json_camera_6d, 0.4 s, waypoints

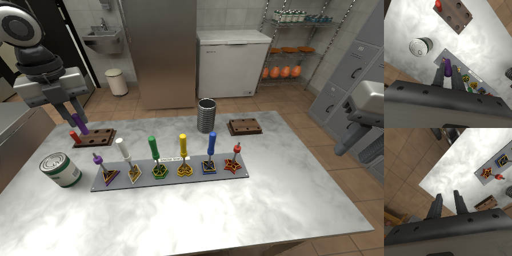R 300 44 286, 0 73 68, -90 -30 32, 28. L -297 -21 401, -1 72 69, 83 -38 40, 16. Base. Head 3 43. Camera 456, 0 -73 -68
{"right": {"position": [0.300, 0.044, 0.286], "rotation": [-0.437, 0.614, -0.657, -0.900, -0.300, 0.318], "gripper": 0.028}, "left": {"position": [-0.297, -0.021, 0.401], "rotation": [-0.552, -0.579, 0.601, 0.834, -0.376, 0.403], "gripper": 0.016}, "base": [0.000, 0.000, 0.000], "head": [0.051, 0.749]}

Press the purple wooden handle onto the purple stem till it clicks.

{"right": {"position": [0.300, 0.044, 0.286], "rotation": [-0.437, 0.615, -0.657, -0.900, -0.300, 0.318], "gripper": 0.028}, "left": {"position": [-0.263, 0.008, 0.357], "rotation": [-0.553, -0.572, 0.606, 0.834, -0.377, 0.404], "gripper": 0.000}, "base": [0.000, 0.000, 0.000], "head": [0.051, 0.749]}
